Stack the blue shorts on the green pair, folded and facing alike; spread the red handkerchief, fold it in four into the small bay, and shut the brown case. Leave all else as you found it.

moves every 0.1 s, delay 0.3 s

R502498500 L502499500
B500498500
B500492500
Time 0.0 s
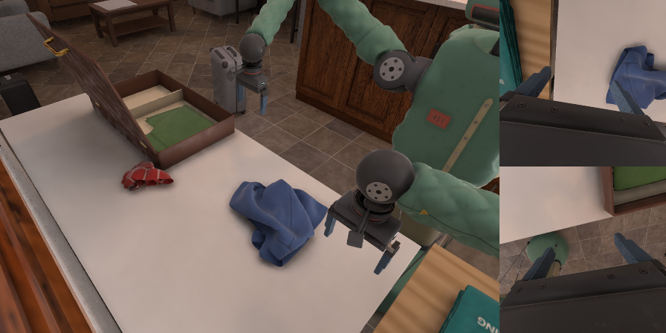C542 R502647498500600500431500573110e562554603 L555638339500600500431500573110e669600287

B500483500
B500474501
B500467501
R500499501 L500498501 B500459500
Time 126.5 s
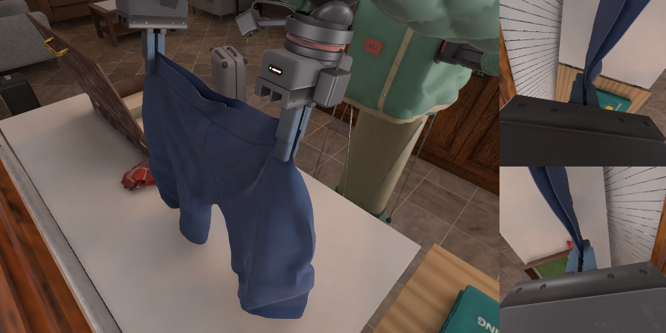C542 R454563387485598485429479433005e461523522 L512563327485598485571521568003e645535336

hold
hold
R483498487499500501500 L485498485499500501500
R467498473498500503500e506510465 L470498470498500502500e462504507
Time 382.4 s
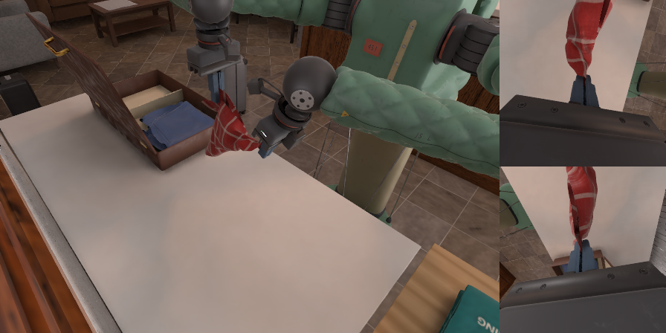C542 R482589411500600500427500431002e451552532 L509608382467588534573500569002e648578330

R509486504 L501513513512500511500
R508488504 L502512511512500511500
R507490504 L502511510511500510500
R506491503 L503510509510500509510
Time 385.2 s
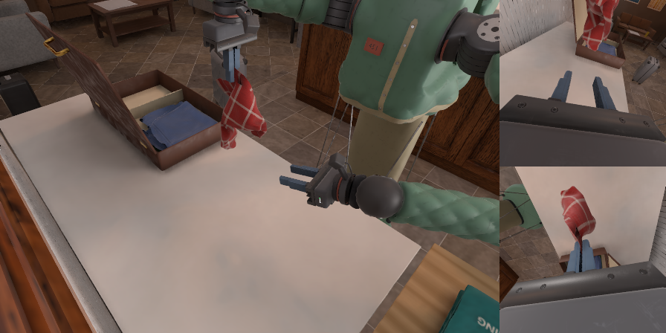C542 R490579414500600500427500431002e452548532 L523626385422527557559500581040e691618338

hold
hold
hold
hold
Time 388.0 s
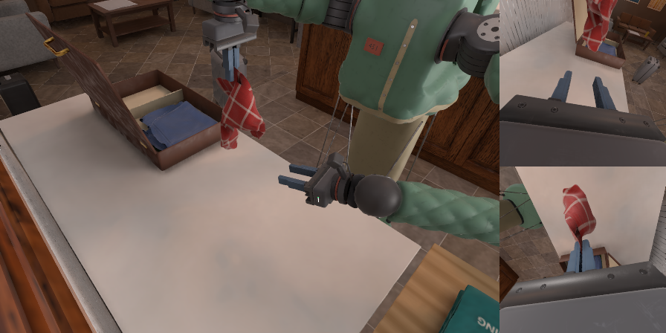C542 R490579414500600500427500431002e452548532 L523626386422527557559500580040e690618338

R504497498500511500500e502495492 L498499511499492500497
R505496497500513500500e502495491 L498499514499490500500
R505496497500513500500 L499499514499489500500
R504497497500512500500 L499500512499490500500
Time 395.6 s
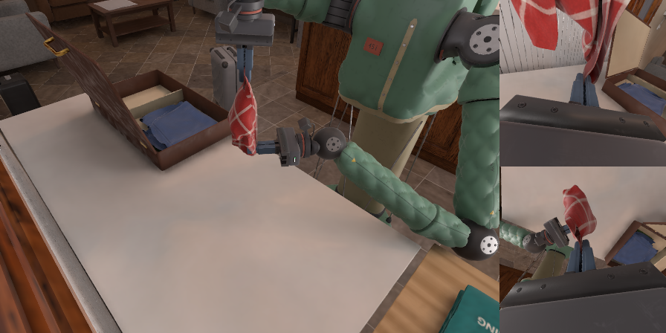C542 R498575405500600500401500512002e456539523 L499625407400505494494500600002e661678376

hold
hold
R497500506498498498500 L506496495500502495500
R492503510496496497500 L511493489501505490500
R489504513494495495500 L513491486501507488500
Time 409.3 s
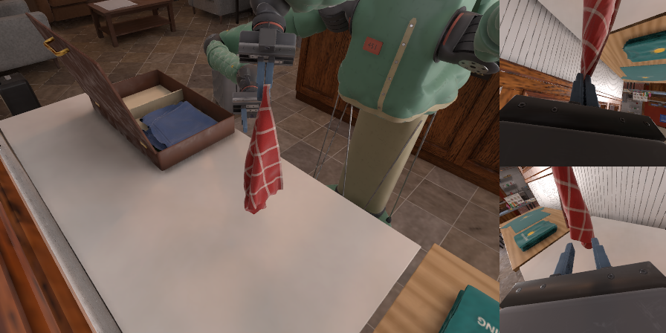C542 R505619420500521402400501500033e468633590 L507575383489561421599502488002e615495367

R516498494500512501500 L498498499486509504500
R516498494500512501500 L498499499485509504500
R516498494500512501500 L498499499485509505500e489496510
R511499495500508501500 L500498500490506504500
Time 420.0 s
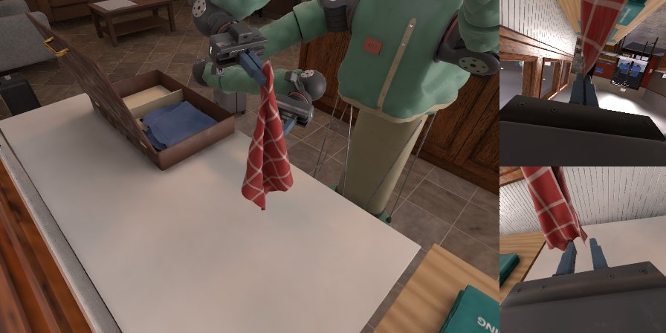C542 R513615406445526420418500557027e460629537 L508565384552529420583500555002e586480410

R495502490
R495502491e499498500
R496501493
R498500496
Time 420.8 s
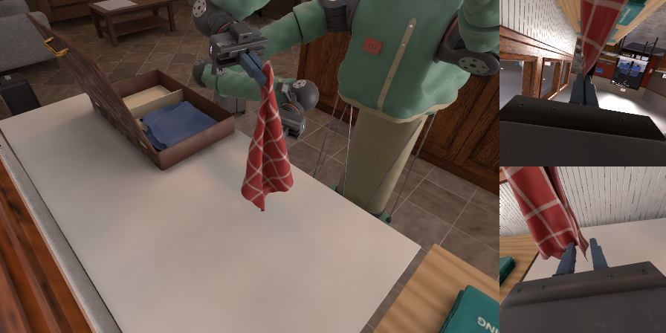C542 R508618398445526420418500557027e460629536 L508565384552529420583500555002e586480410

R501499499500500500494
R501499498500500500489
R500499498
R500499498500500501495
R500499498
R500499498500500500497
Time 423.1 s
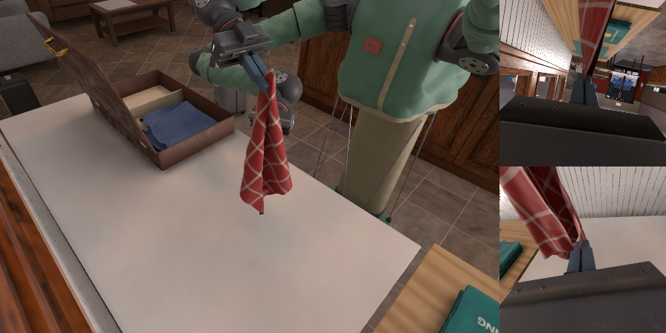C542 R504619397465539415408502538002e455619546 L509569382549552430582501558002e594481398

R496496502506488498500 L503506496511498508500
R496496502506488499500 L503507495511498508500
R497496502506489500500 L503507496510498508500e507512479
R496495503506489500500 L503506496510498507500e507512480
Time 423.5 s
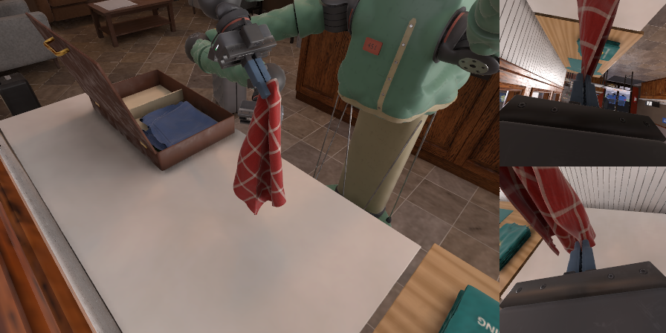C542 R501618398482547414402503522002e452609554 L510572380544568441580501560002e601483389

R495494503506489500500 L503505497510499507500e507513481
R495494503506489500500 L503506497509499507500
R495495502505489501500 L503507497508498507500
R495494502505490502500 L503507496508498507500
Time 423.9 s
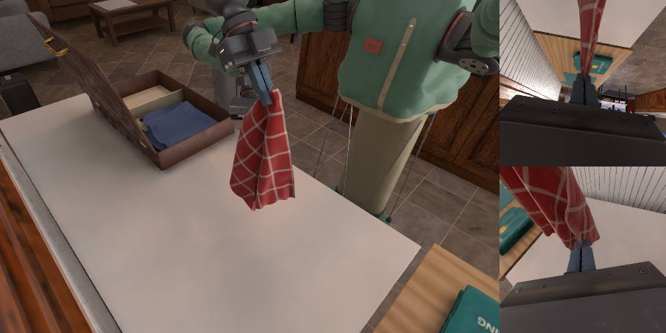C542 R499617399496554416400502506002e450600558 L510575379537580453578500562002e608486380

R495495503506490502500 L502506496508499506500
R495494503507490502500 L502506496508499506500
R495494503507490503500e498483496 L502507497507499506500
R494493503507490503500e498484495 L502507497507499507500
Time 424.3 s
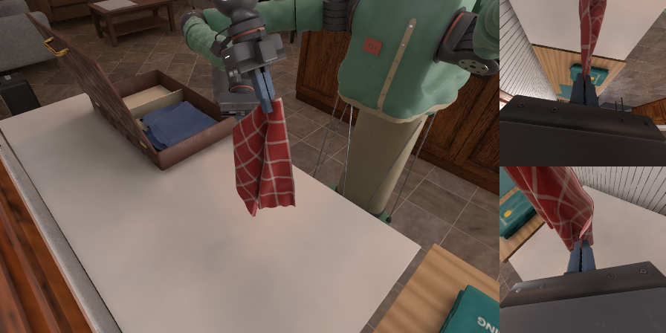C542 R496615400507561421400500491002e449592560 L511578377530588463577500564002e614490373

R493493504508491504500e498484493 L502507497507498506500
R493492504508491504500 L502507496507498506500
R494492503509491505500 L502507496507499506500
R493492503510491505500 L502508497506499506500e504514487
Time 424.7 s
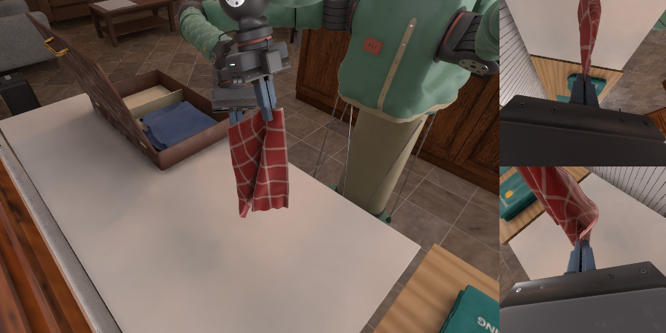C542 R493613401515570430403497476002e448584560 L511582376522594474576500565002e619494366

R493491503511491506500 L502509497506499506500e503514488
R493490504511491506500 L502508497506499505500
R492489504511491507500 L503509497506499505500
R492489504512491507500 L502509497506499505500
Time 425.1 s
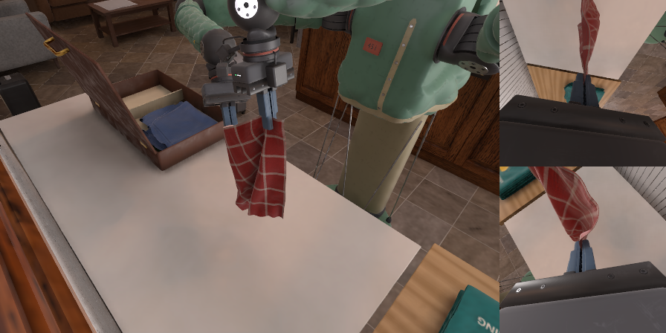C542 R489610402518579441407494465002e448578556 L511586374515597482575501566002e624498361

R491489504513491507500 L502509497506499505500
R491489504514491508500 L502509496505499505500
R491488504514491508500 L502510497505499505500
R491487505515491508500 L502510497505499504500e499515491
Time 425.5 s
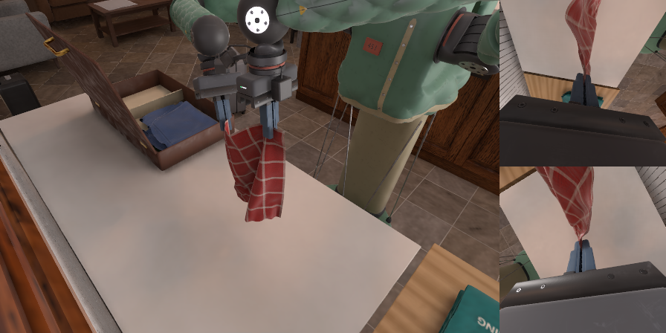C542 R485606404516589458413493452002e448571549 L511590373508599490574500567002e628503356

R491487505515491508500 L501509497504499504500
R491487505515491508500e504480471 L501509498504499504500
R491487505515492508500e505480471 L502509498504499503500
R492487504514493507500e506481471 L502508497503499503500
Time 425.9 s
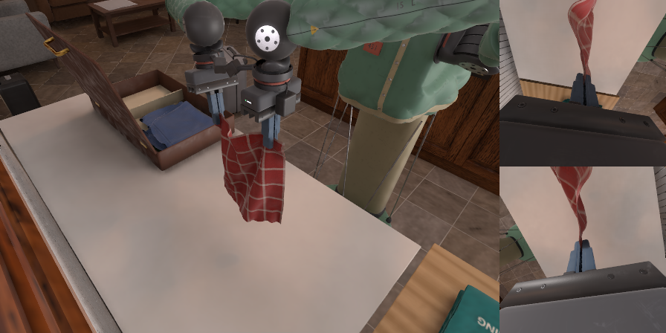C542 R481602406510597479421495439002e449563540 L511595372502600497573500568002e632507352

R496492503510495505500e504490479 L502505498
hold
R500498501 L501498501500500500500
hold
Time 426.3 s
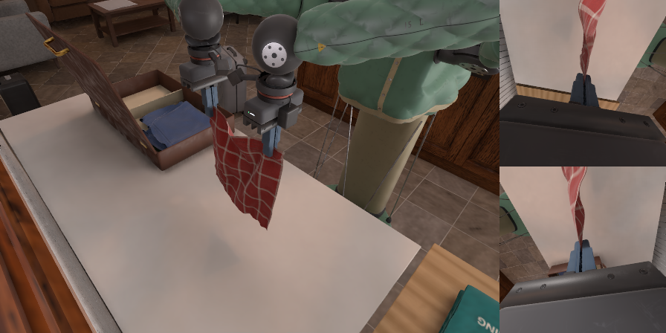C542 R477598407502600498428500431002e451555532 L511598370498600501572501569002e634511349

hold
hold
hold
hold
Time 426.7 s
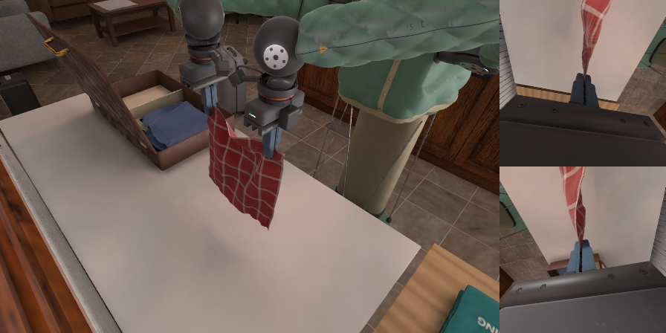C542 R477598407501600498428500431002e451554532 L511598371498600501573500569002e634511349

hold
hold
hold
hold
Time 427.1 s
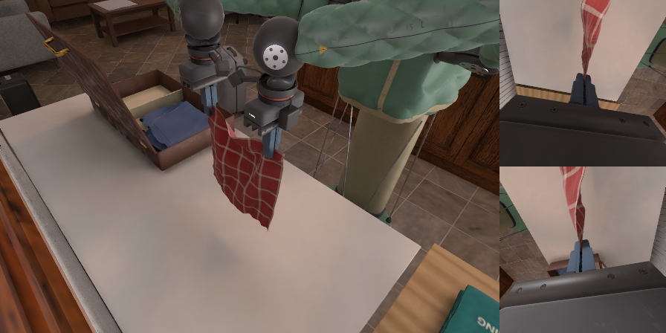C542 R477598407501600498428500431002e451554532 L511598370498600501573500569002e634511349

R494499495 L494499493
R486500488 L488500486
R482502485 L484502483
R483503485 L485504484e479513500
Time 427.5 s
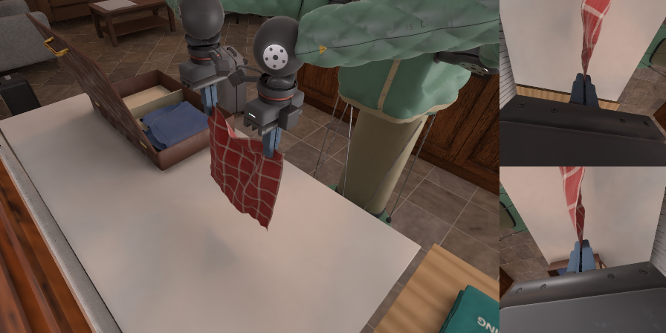C542 R476598407501600498428500431002e451555531 L510598370498600501573501569002e633511349

R485503487 L487504486e480511501
R487504489 L489503487e481512501
R488506490 L489506488e480515500
R489509489 L488509489e479517500
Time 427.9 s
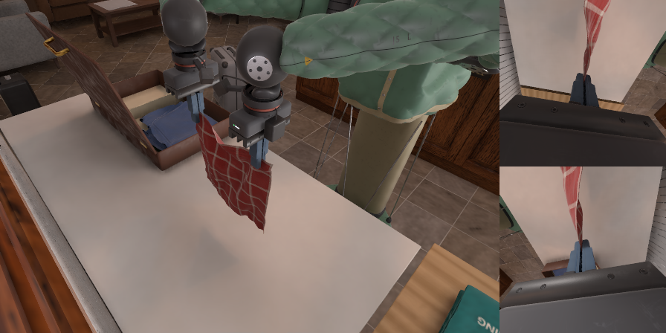C542 R468599400502600499428500431002e451556526 L503600362499600501573500569002e628514349

R489513488499500501500 L488514489499500501500e479517500
R490517489499500502500 L490517489
R492517492498500502500 L492518491498500502500
R495518495498500502500 L495518494498500503500
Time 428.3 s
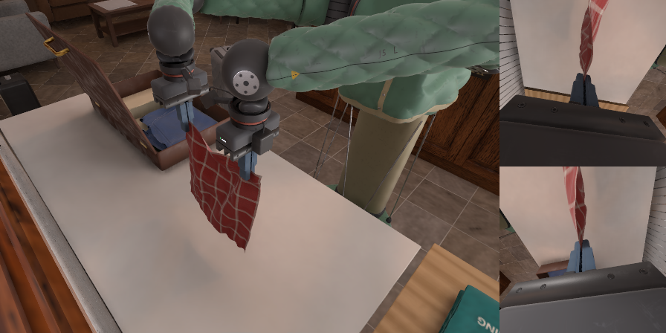C542 R463604395501600498428500431002e452558523 L498604357498600501573501569002e623518349

R499518498498500503500e500512496 L499518499498500503500
R502519501497500503500e500509496 L503519502497500503500
R505519504496500504500 L505519504496499504500e493509499
R506520506496500504500 L506520505496499505500e495508499
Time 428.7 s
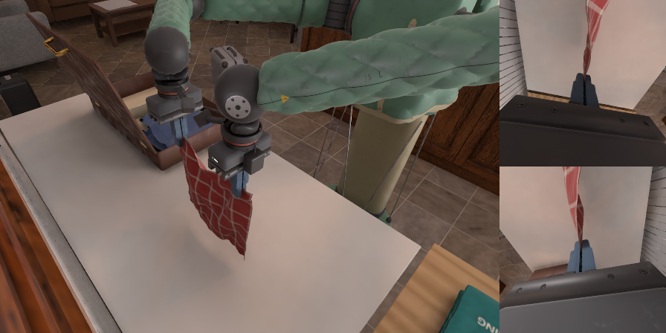C542 R460612393498600496427496431002e452562522 L495613354495600499573504569002e621522348

R508520506496500505500 L507519506496500505500
R509522507496500505500 L508521507496500505500
R510521508495500505500 L510521508496500505500e499517493
R510520509495500505500 L511521510495500505500e502524489
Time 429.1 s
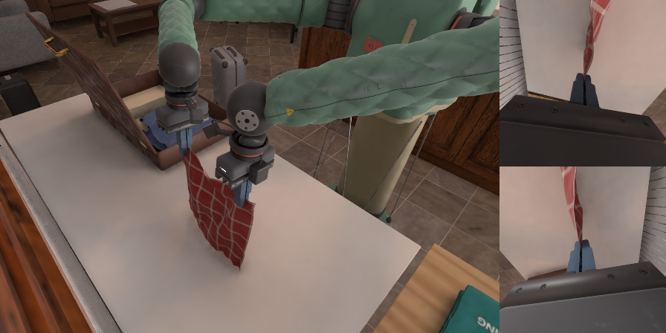C542 R462621394492599490428488432002e451564526 L497622357489599493572513568002e623522347

R513520510495500505500 L513520511495500505500
R515521513495500505500 L515521512495500505500
R517520515495500505500 L516520514495500506500e501513495
R518520516495500506500 L517521517495500506500e504524490
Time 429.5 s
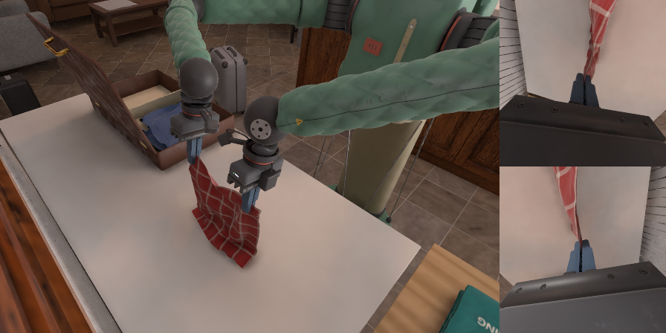C542 R466630398485597483429478433002e449569531 L501631360483598486571522567002e626527344

R518520517495500506500 L518520517495500506500e504525490
R520521517495500505500 L520521517495500506500
R521521518495500505500 L521521518495500506500
R520520518495500506500 L521520519495500505500
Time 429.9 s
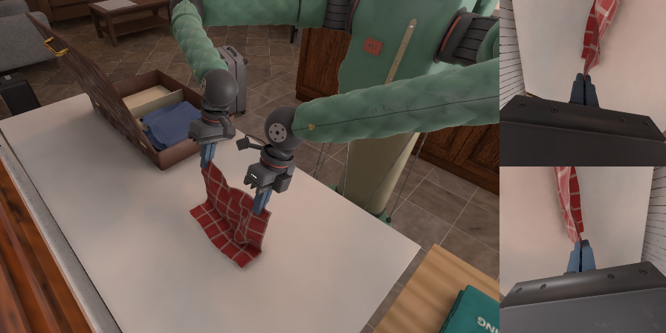C542 R474641406477594475431466436002e448573538 L509641367474594478568534565002e630532341

R521520519495500506500 L521520519495500505500e498520495
R521519518495500506500 L521520519495500505500e503533490
R519518517495500505500 L519518517495500505500e503535490
R519517516496500505500 L519518516495499505500e500528493
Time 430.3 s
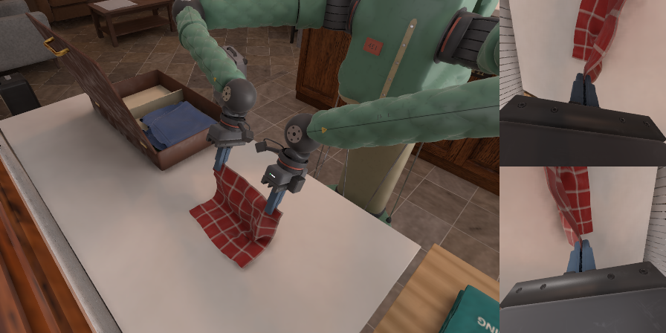C542 R481648412470590470434457438002e448579543 L516649374468590472566543562002e632537339

R518517516496500504500 L518517516496500505500e498521496
R517515516496500504500 L517516516496500505500e495519498
R517516516496500505500 L517516516496500505500
R517515515496500505500 L517515516496500504500
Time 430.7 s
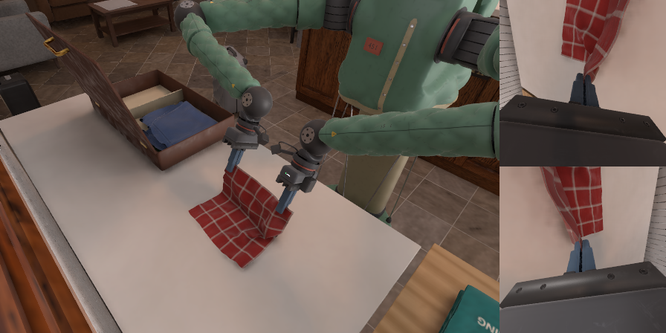C542 R488656419464586464437449441002e448584547 L523657381462586466562551560002e634547335

R517515515496500504500 L517515515496500504500
R517515515496500504500e502515502 L517515515496500504500
R517514515496500504500e502514501 L517515515496500504500
R517513514497500504500e502514500 L517514516496500504500e498529498
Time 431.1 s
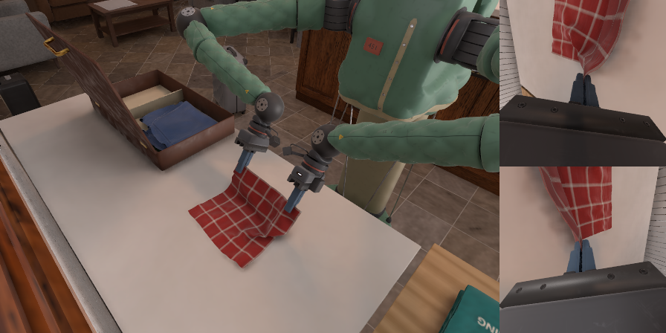C542 R496664426459581458441441445002e449591550 L531665388456581461558559556002e633555334

R517514515497500504500e502515501 L516514515497500504500e505539497
R517513514497500504500 L517514515497500504500e503535497
R517513515497500504500e501510499 L517513514497500504500e498528500
R517512515496500504500e503517502 L517512515496500504500
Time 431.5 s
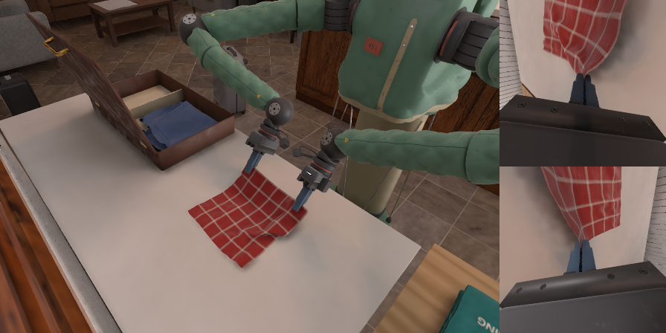C542 R501669432455577455444436448002e450596551 L536670394452577457555564553002e633566333

R516512515497500503500 L516512515496500503500
R516511514497500503500 L515511515497500503500e500529501
R509505508 L509506509e504522500
R505502504
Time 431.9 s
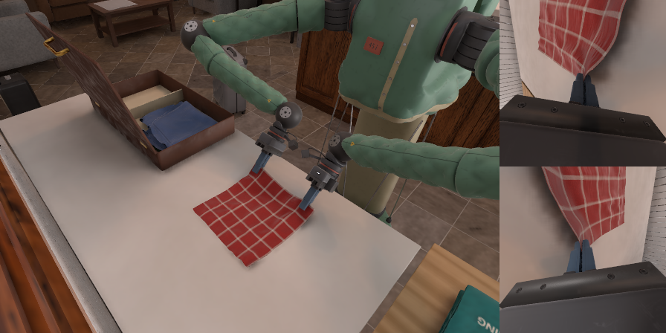C542 R508675438451572451447431451002e451603552 L543676400448572454552570550002e632577333

hold
L501499500
R501499500
hold
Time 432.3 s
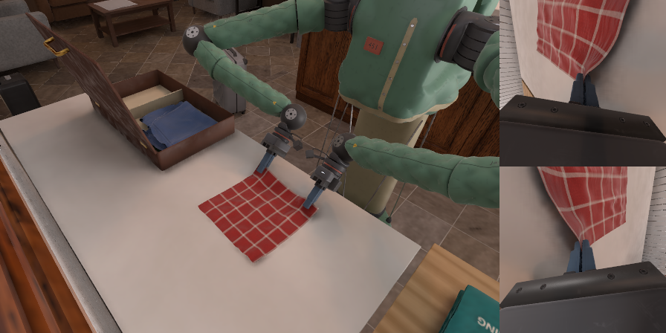C542 R510677440450571450448429452002e451605552 L545678402447571453551571549002e633582333

hold
L501499501
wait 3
R498492498502500498500 L498491498502500498500
R496484496505500495500 L495484495505500495500
R494481494507500493500 L493481493507500493500
R493482493507500493500 L493482492507500492500
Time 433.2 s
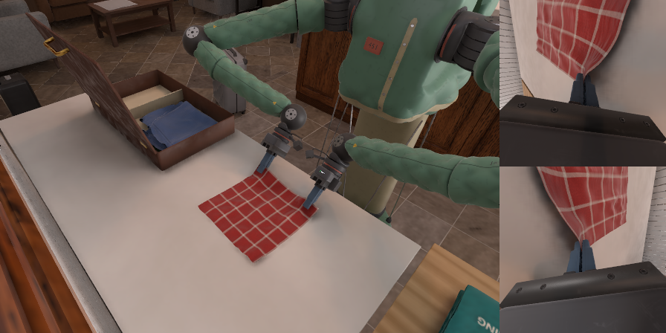C542 R510677440450571450448430451002e451604552 L545678402448571453551570549002e633581333

R492484492507500492500 L491483491507500492500
R491485492507500492500 L490485491508500492500e502476501
R490487491508500492500 L490486491508500492500e502478501
R489486490509500491500 L489486489508500491500
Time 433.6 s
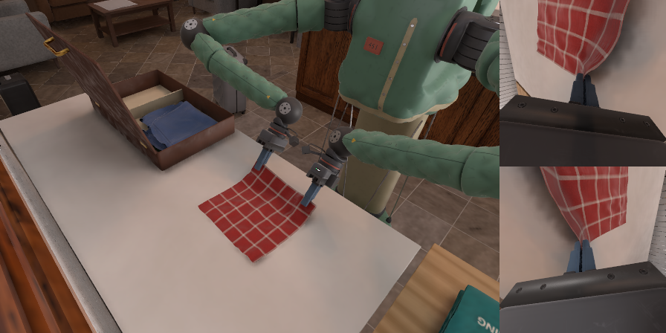C542 R507670437458580458442440445002e450596552 L542671399456580460558560556002e637571332

R488487489509500490500e498482492 L488487488509500490500
R487487488509500490500 L486486487509500490500
R486488487509500490500 L485487486509500490500
R486490487509500490500 L486490486509500491500
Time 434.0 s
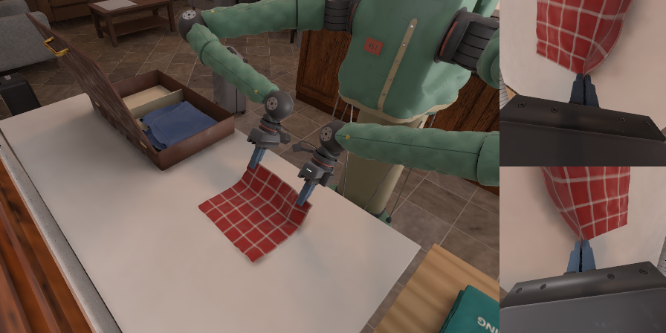C542 R502665433468589468435455439002e449589551 L537665395466589470564545562002e638562332

R485492487509500490500 L485492486510500491500
R486495487509499490500 L485495487509500490500e488497503
R486497487509500490500 L485498487509500490500e484501504
R485499487509500490500 L485500487509500490500e482507504
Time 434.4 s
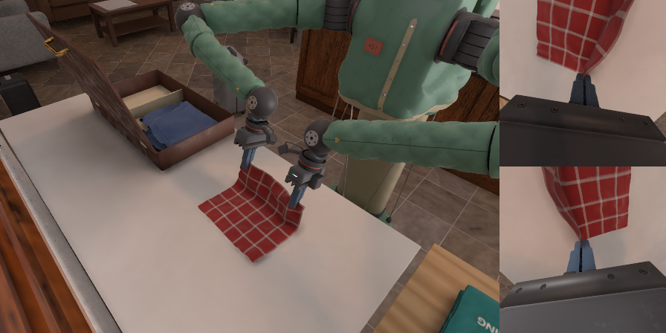C542 R496661428482596480430473434002e448584547 L531661389479596482569527567002e637557333

R485502487509500490500 L485503486510500490500e483513503
R485503487509500491500 L486504487509501490500e480515504
R486505487510500491500 L485504487509501490500e478516505
R486505487509500490500 L486505488509500491500e479517505
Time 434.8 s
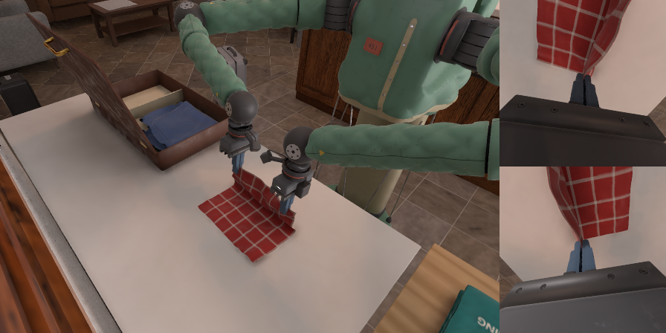C542 R489661421498600495427495432002e448583541 L523661382495600498572505569002e632557334

R486507488509500490500 L487506488509500491500e477519506
R487507489508500491500 L487507489508500491500e476519507
R489508490508499492500 L488508489508500492500
R489509491507499493500 L489509490507500492500
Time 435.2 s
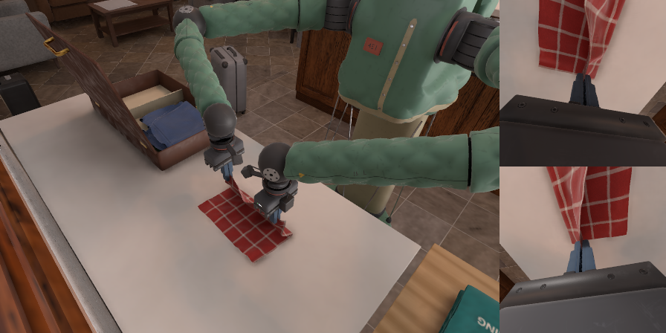C542 R483663416511599507428512432002e449585533 L517664377507599510572488568002e625562336

R489511490507500493500 L490511490507500493500
R490512491507500493500 L490513491506500493500
R492513493506500494500e508513471 L492513492506500493500
R493512494506500494500e508512474 L492512493505500494500
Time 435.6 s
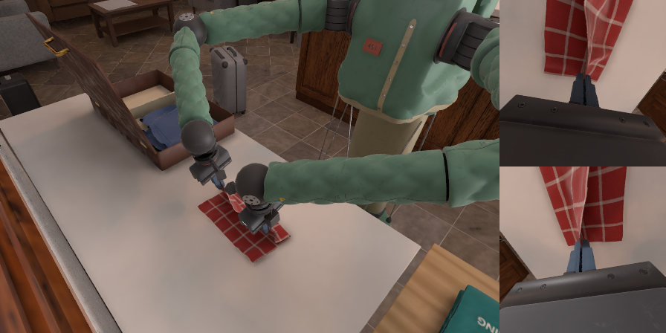C542 R478667412522596518431528434002e451589524 L512668373519596521570472566002e617569338

R494511495505500495500e508512475 L494511495505500495500
R495511496505500495500 L496511496504500495500
R496510496504500496500 L497510497504500495500
R498510497503500496500 L498510497503500496500
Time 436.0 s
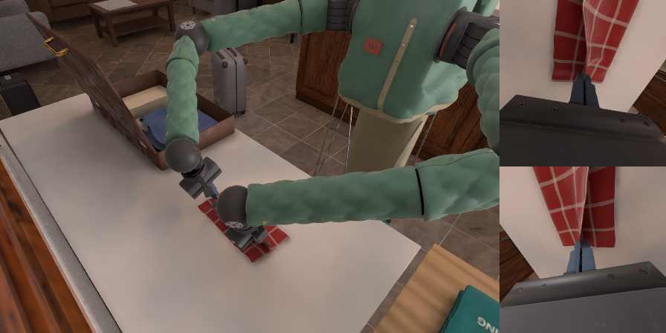C542 R474673408531591527434541437002e454593517 L508674369528592529567460563002e610576341

R499506499502500498500 L499506499502500498500
hold
hold
hold
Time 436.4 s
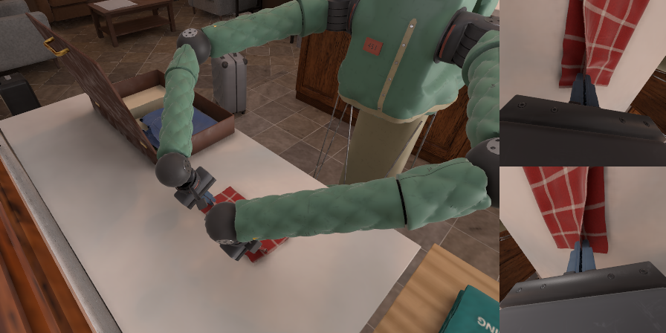C542 R472678407536588532437548439002e455596513 L506678368534588534564452560002e606581343

hold
hold
L500499499
hold
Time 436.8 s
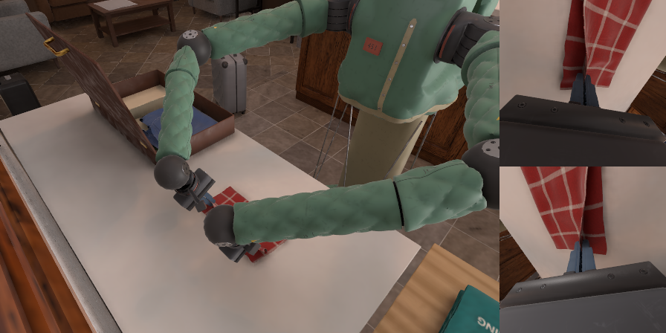C542 R472678407536588532437548439002e455596513 L506678368534588534564452560002e606581343

hold
hold
hold
R501498500500500500510 L501499500500500500510
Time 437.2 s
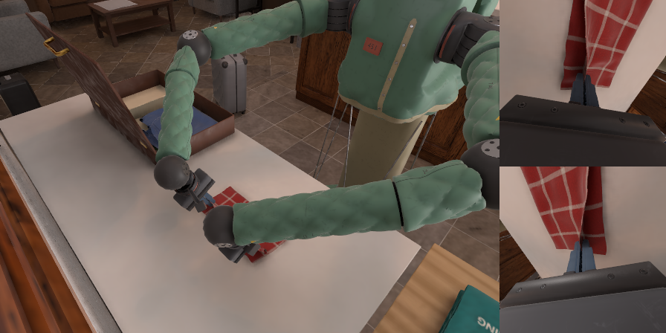C542 R472678407536588532437548439002e455596513 L506678368534588534564452560002e606581343

R500498500500500500508 L501499499500500500508
hold
L501498500
R501498500500500500506 L500498500500500500508
R500498499
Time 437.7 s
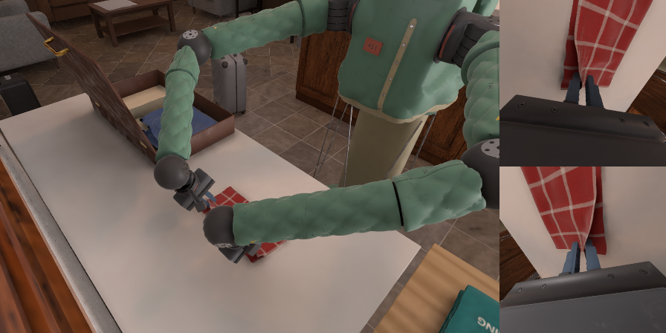C542 R472678407536588532437548439012e455596512 L506679367534588534564452560009e606581343

R499498498500500500512 L499498499500500500512
R498498498 L499497498
R497497497 L497497497
R496497496 L496497496e486504508
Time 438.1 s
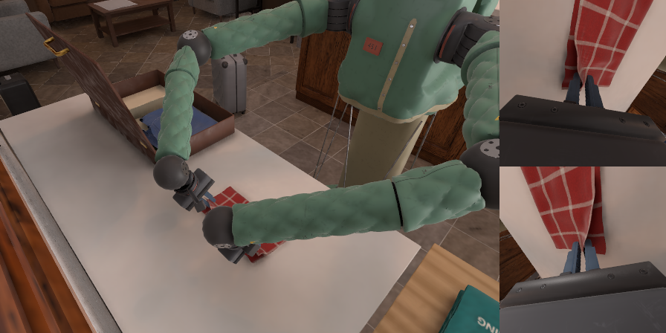C542 R471678406536588532437548439022e456596512 L506678367534588534564452560021e605581344

R495496494500500501500 L494497494
R492496492500500502500 L492496491499500501500
R490496490500500502503 L491497490498500501503
R489496489499499502500 L490495489498500501500
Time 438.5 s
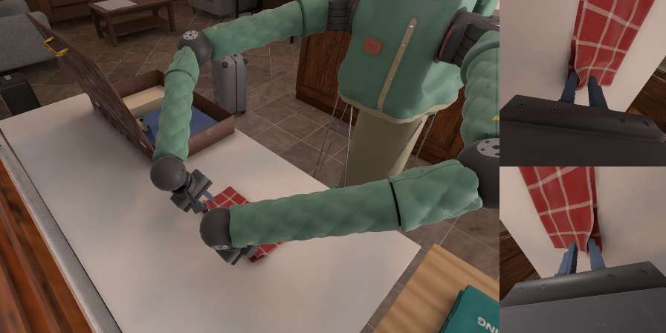C542 R470678405536587532437548439021e456596510 L504678365534588534564452560021e603581345

R491495491499499502504 L492495490498501501504
R493494493499500503500 L494495492497501501500
R496492495498501504503e503496488 L496492495497500502503
R499489497497502504500 L500489496497500504500e495497502
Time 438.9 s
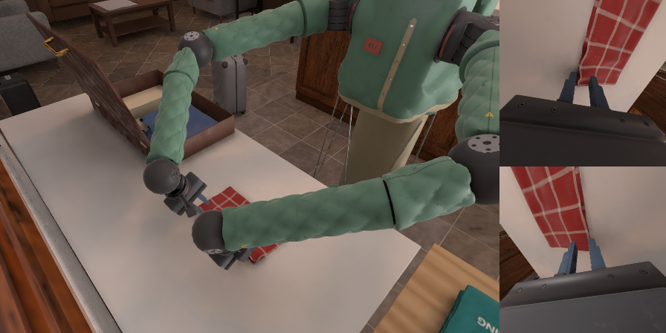C542 R465677400534589532436546439026e457595506 L499677361533589533564454561025e601581346

R501483499496504506504 L504485495495500505505
R502477498495507509500 L506478494494500507500
R502475498495509510503 L509475493493500508506
R504476498496510510500 L510474491493500508500
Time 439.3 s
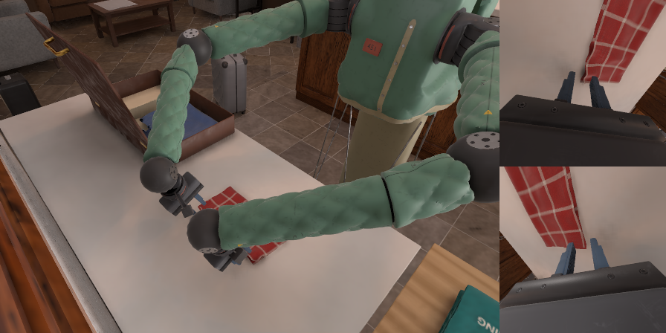C542 R463674398530591528433541439033e456591507 L498674358530591528566459562033e602576345

R503480498497512509500 L511477491493500507500
R505488498498512508500 L512480491494500506500e515488494
R505493497498512506500 L515483493495500505505e515490494
R506494498498512506500 L517483495496500505500e516490494
